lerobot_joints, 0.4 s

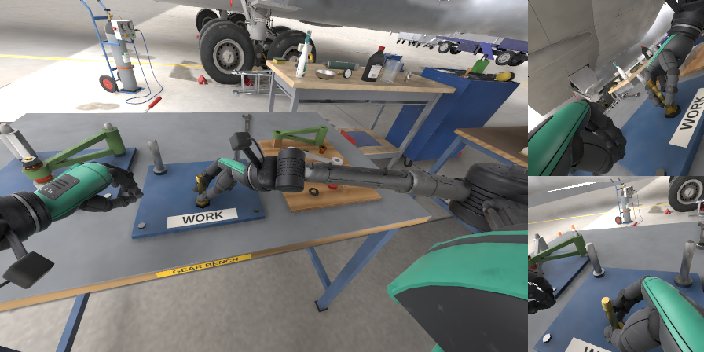R joints 68 76 -68 132 44 -37 101, 502 -118 39, 15 72 -68, 98 -22 -1, 11, tips 14 32 124, 24 56 125, 6 60 125, -10 43 56, -22 41 51. L joints -67 125 64 119 -9 -10 99, 532 10 56, 36 -47 -80, -48 65 -59, 0, tips 15 -41 123, 21 -51 125, 4 -50 125, -12 -51 122, -27 -53 110. Torso joints 178. Base. Head -31 30. Camera 169 -47 372, 62 -45 -64, -51 -86 11
{"right_j1.pos": 68.0, "right_j2.pos": 75.8, "right_j3.pos": -67.8, "right_j4.pos": 132.2, "right_j5.pos": 44.0, "right_j6.pos": -37.4, "right_j7.pos": 101.4, "right_grip.pos": 11, "right_thumb_x.pos": 14.1, "right_thumb_y.pos": 32.4, "right_thumb_z.pos": 124.3, "right_index_x.pos": 23.7, "right_index_y.pos": 56.1, "right_index_z.pos": 125.5, "right_middle_x.pos": 5.8, "right_middle_y.pos": 60.0, "right_middle_z.pos": 125.0, "right_ring_x.pos": -10.2, "right_ring_y.pos": 43.0, "right_ring_z.pos": 56.0, "right_little_x.pos": -21.7, "right_little_y.pos": 41.4, "right_little_z.pos": 51.1, "left_j1.pos": -67.1, "left_j2.pos": 125.2, "left_j3.pos": 64.0, "left_j4.pos": 119.3, "left_j5.pos": -9.5, "left_j6.pos": -10.0, "left_j7.pos": 99.2, "left_grip.pos": 0, "left_thumb_x.pos": 14.7, "left_thumb_y.pos": -41.2, "left_thumb_z.pos": 123.5, "left_index_x.pos": 21.1, "left_index_y.pos": -51.2, "left_index_z.pos": 125.4, "left_middle_x.pos": 4.0, "left_middle_y.pos": -49.9, "left_middle_z.pos": 124.5, "left_ring_x.pos": -12.3, "left_ring_y.pos": -51.2, "left_ring_z.pos": 121.7, "left_little_x.pos": -27.2, "left_little_y.pos": -52.6, "left_little_z.pos": 109.5, "t1.pos": 178.4, "forward.pos": 0.0, "left.pos": 0.0, "turn_left.pos": 0.0, "pan.pos": -31.1, "tilt.pos": 29.6}

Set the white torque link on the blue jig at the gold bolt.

{"right_j1.pos": 75.7, "right_j2.pos": 78.4, "right_j3.pos": -62.2, "right_j4.pos": 133.2, "right_j5.pos": 61.1, "right_j6.pos": -44.7, "right_j7.pos": 92.2, "right_grip.pos": 41, "right_thumb_x.pos": 15.0, "right_thumb_y.pos": 19.3, "right_thumb_z.pos": 124.3, "right_index_x.pos": 23.7, "right_index_y.pos": 74.2, "right_index_z.pos": 125.5, "right_middle_x.pos": 5.8, "right_middle_y.pos": 74.6, "right_middle_z.pos": 125.0, "right_ring_x.pos": -10.1, "right_ring_y.pos": 39.8, "right_ring_z.pos": 63.0, "right_little_x.pos": -21.3, "right_little_y.pos": 39.3, "right_little_z.pos": 55.1, "left_j1.pos": -67.1, "left_j2.pos": 125.2, "left_j3.pos": 64.0, "left_j4.pos": 119.3, "left_j5.pos": -9.5, "left_j6.pos": -10.0, "left_j7.pos": 99.2, "left_grip.pos": 0, "left_thumb_x.pos": 15.5, "left_thumb_y.pos": -43.9, "left_thumb_z.pos": 122.6, "left_index_x.pos": 20.8, "left_index_y.pos": -49.1, "left_index_z.pos": 124.5, "left_middle_x.pos": 4.0, "left_middle_y.pos": -49.7, "left_middle_z.pos": 124.4, "left_ring_x.pos": -12.3, "left_ring_y.pos": -51.1, "left_ring_z.pos": 121.7, "left_little_x.pos": -27.1, "left_little_y.pos": -52.5, "left_little_z.pos": 109.5, "t1.pos": 178.4, "forward.pos": 0.0, "left.pos": 0.0, "turn_left.pos": 0.0, "pan.pos": -31.1, "tilt.pos": 29.6}
